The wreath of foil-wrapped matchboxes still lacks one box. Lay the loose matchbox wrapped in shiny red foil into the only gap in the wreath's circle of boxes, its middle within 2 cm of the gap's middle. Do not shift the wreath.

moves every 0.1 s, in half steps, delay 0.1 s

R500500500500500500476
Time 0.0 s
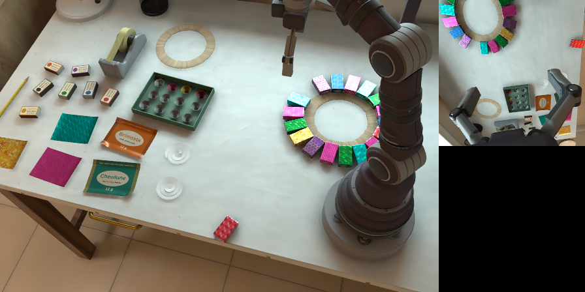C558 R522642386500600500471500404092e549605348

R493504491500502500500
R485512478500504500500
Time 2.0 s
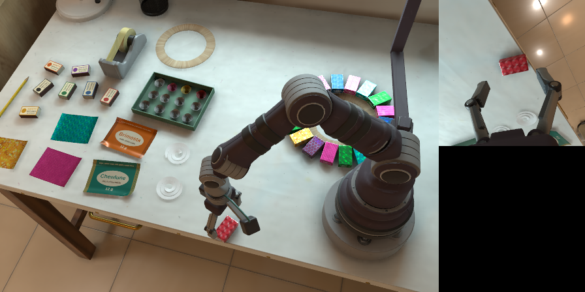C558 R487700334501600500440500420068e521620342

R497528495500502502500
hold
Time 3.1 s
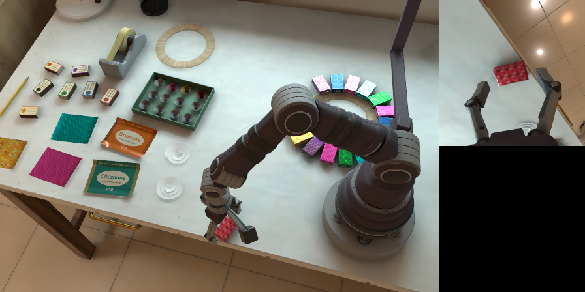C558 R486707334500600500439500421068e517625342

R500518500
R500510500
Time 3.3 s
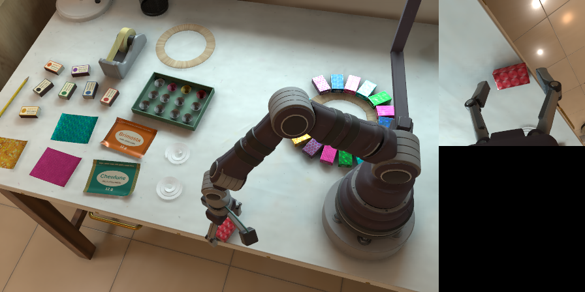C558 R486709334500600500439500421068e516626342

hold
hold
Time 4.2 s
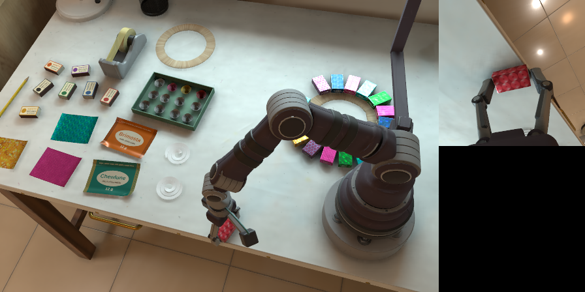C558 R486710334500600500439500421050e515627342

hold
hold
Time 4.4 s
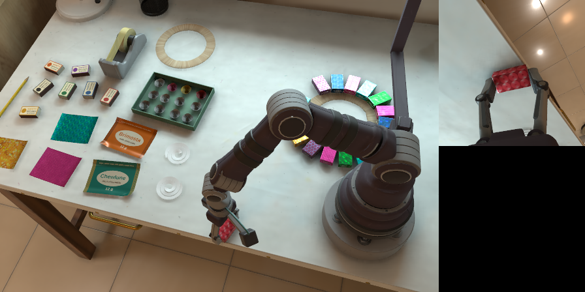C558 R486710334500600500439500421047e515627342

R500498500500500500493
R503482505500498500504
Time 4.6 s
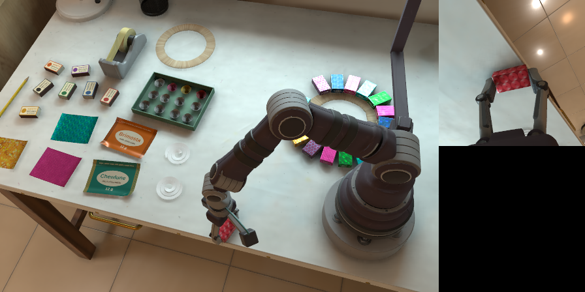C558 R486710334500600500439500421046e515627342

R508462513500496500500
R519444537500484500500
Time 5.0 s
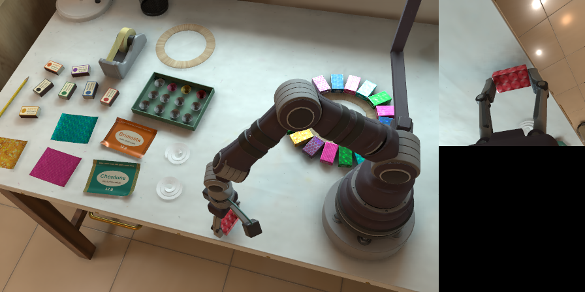C558 R487706336500600500441500419046e518623343

R564442614502448498500
R574452632502442498500
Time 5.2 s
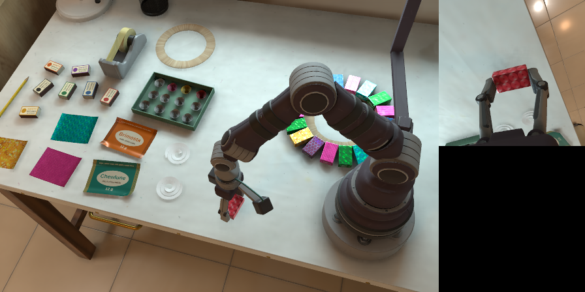C558 R492699344499600499453499412046e523618346

R579462639502440498500
R581472641500440498500
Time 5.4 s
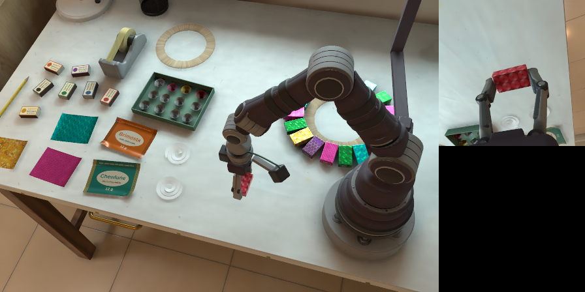C558 R496696352499600500464500407046e529614348

R583478643500440498500
R582484645500440498500
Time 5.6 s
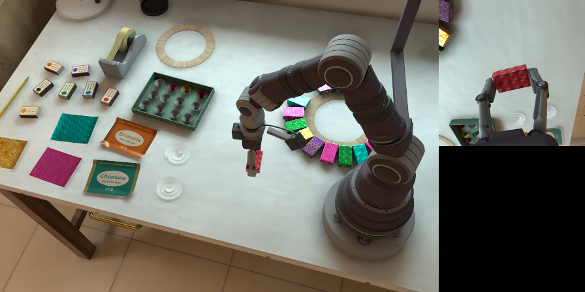C558 R504693366500600500484499401046e534612351

R582490645502440500500
R584496645502438500500
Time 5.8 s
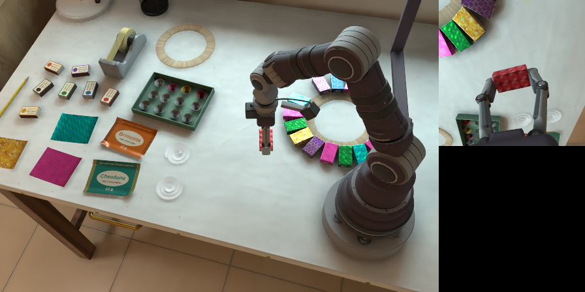C558 R509692375500600499496499400046e536611354

R584500645502438500500
R581504641502442498500
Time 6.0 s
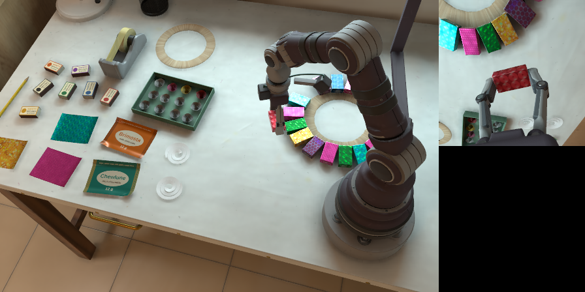C558 R517691389499600499517499401046e538613358

R576508632502444498500
R568512617502450498500
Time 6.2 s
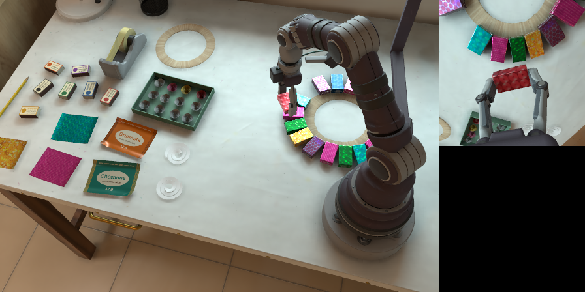C558 R522691397499600499529499404046e539616363

R560516602502456500500
R549518584502464500500
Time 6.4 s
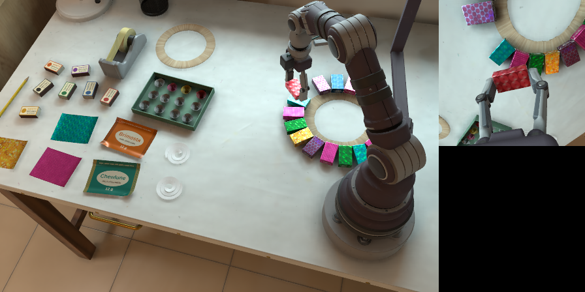C558 R529692409500600499545499411046e540620369

R539522566502470500500
R526522546502478500500
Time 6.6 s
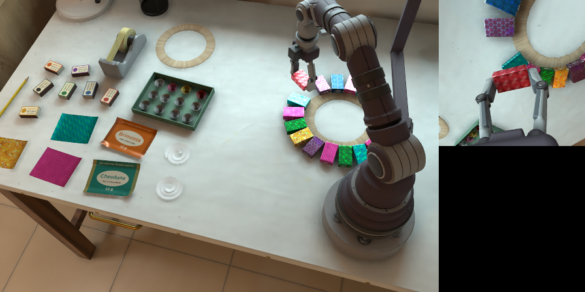C558 R532693414500600499552499415046e542625374

R516520529502484500500
R508514515
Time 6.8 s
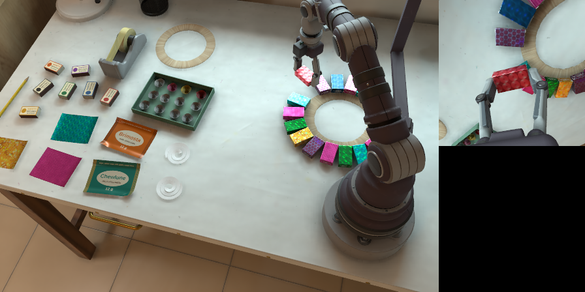C558 R535695419500600499558499418046e544628377

hold
hold
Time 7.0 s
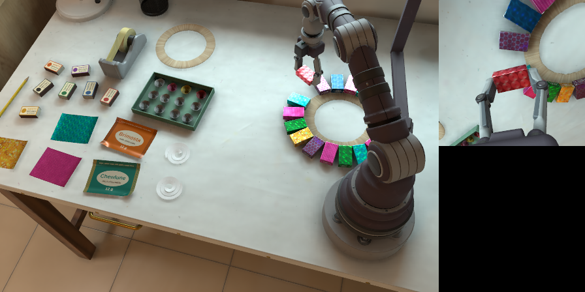C558 R536696420500600500561500420046e544630378

hold
hold
R500510500
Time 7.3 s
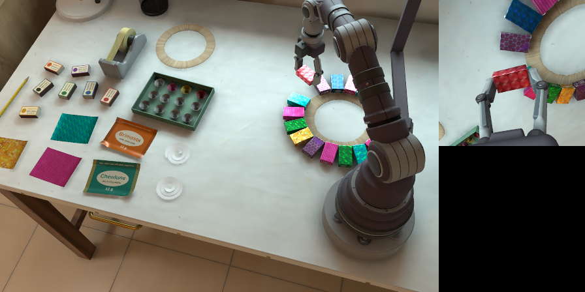C558 R536697421500600500561500421046e544631378

R502522500
R502536500
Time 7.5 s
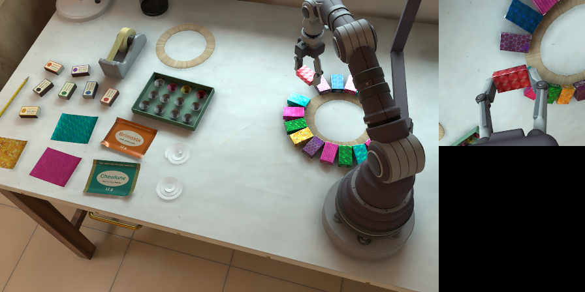C558 R536697421500600500561500421046e544631378

R502544498
R502546498
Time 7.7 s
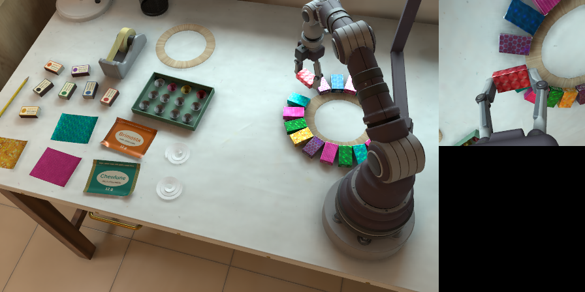C558 R536700421500600500561500421046e544632379

R505544495
R505536495
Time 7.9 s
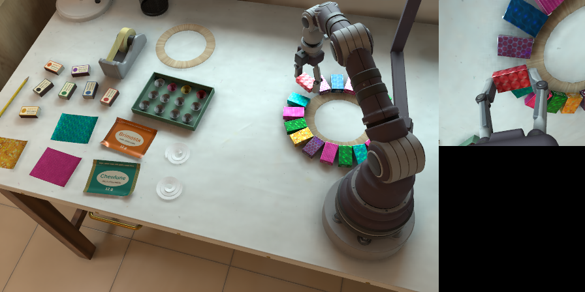C558 R536704421500600500561500421046e544634380

R505530495
R503522496
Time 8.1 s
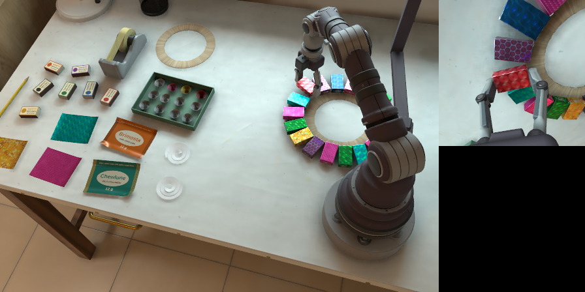C558 R537707420500600500561500421046e544635380

R502514498
R500508500
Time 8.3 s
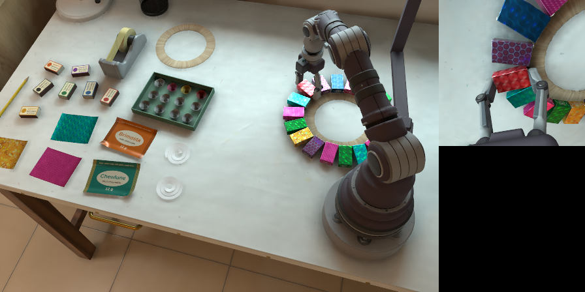C558 R537709420500600500561500421046e543636380

hold
R500502500
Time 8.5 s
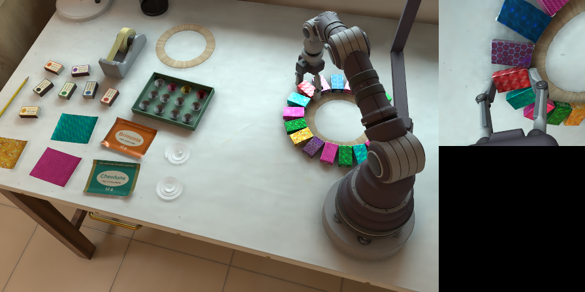C558 R537709420500600500561500421046e543637381

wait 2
R500500500500502500540
R500500500500502500540
R500500500500500500540
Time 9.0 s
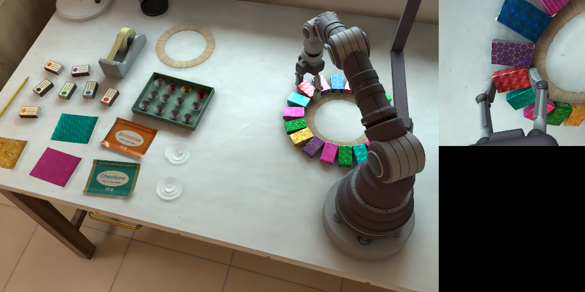C558 R537710420500600500561500421046e543637381

R500500500500500500540
R500500500500500500540
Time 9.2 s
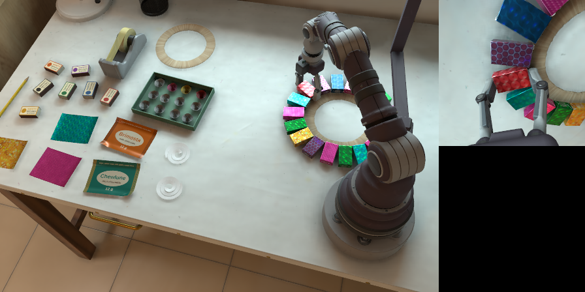C558 R537710420500600500561500420046e543637381

R500500500500500500540
R500500500500500500539
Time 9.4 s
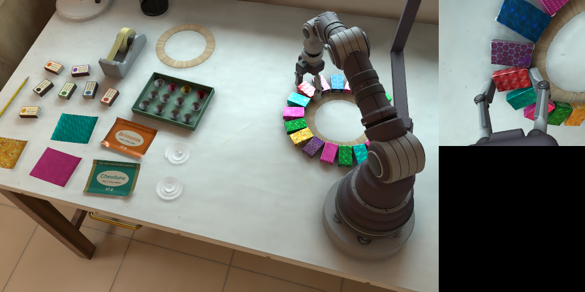C558 R537710420500600500561500420053e543637381

hold
hold
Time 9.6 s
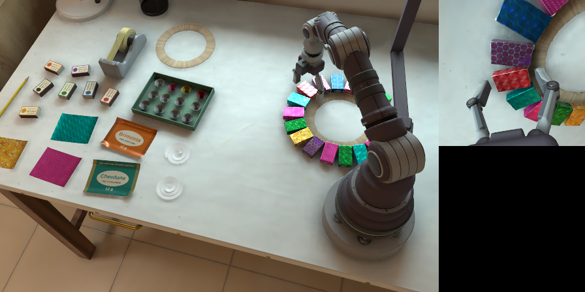C558 R537710420500600500561500420069e543637381

hold
hold
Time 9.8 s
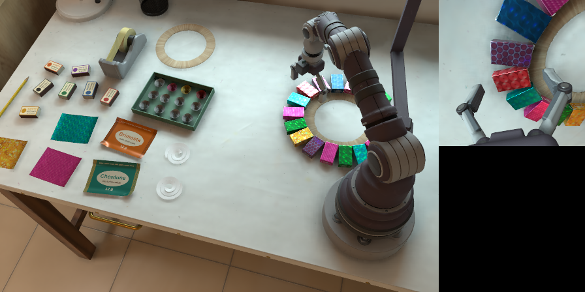C558 R537710420500600500561500420082e543637381

hold
R500494500
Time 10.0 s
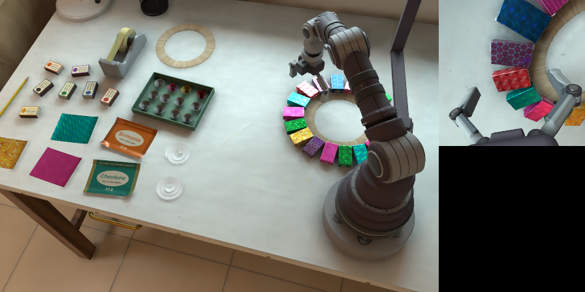C558 R537710420500600500561500420092e543637381

R500484500
R500470500
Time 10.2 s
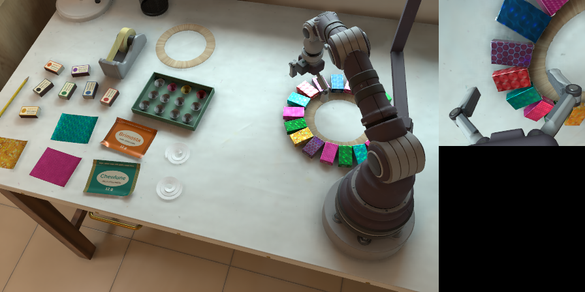C558 R537710420500600500561500420092e543637381

R500454500
R500438500
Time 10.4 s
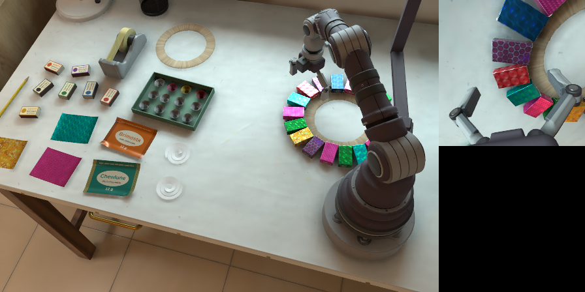C558 R537707420500600500561500420092e543636380

R500426500
R500424500
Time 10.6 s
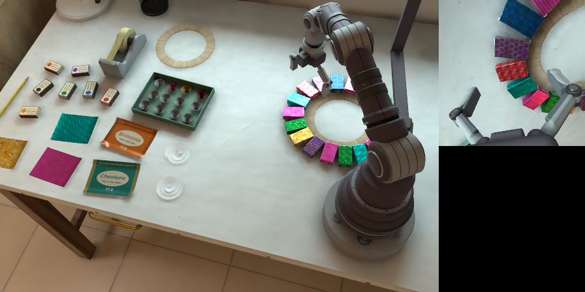C558 R537702420500600500561500420092e544633379

R502430500
R502444500
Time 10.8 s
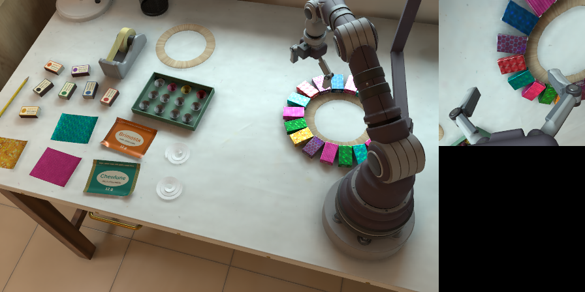C558 R537697420500600500561500420092e544630378

R500460500
R500476500
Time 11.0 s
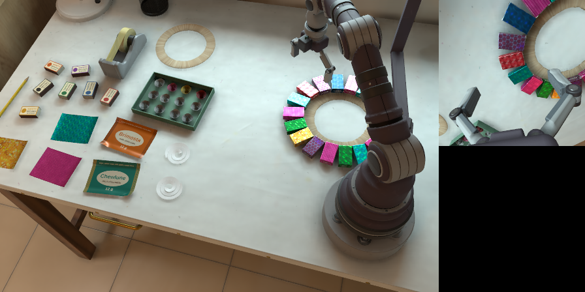C558 R537692420500600500561500420092e545627377

hold
R500494500
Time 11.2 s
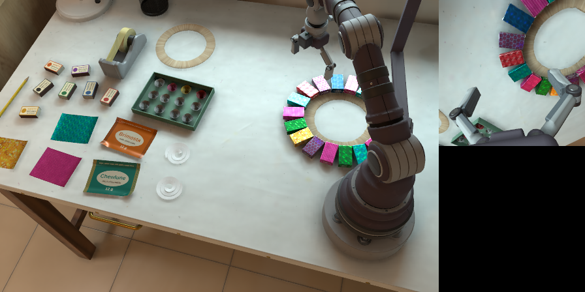C558 R537689420500600500561500420092e546626376

hold
hold
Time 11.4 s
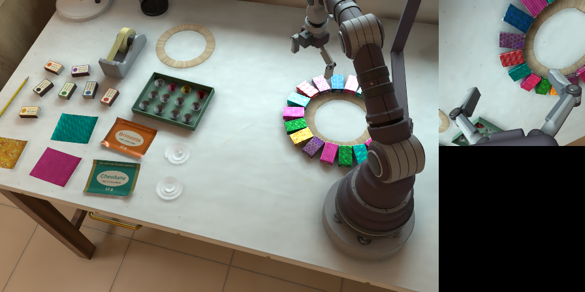C558 R537689420500600500561500420092e546626376

hold
hold
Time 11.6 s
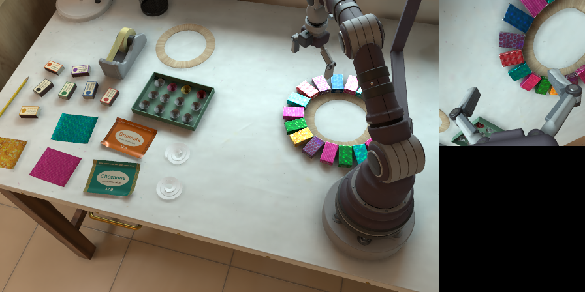C558 R537688420500600500561500420092e546626376

hold
hold
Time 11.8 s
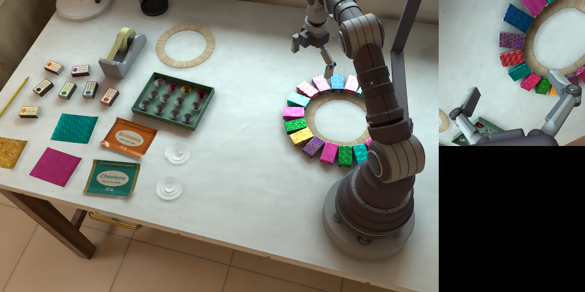C558 R537688420500600500561500420092e546626376

hold
hold
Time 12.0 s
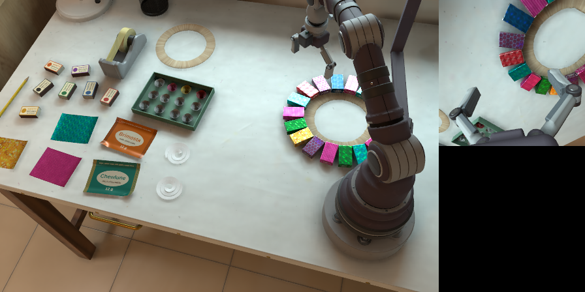C558 R537688420500600500561500420092e546626376

hold
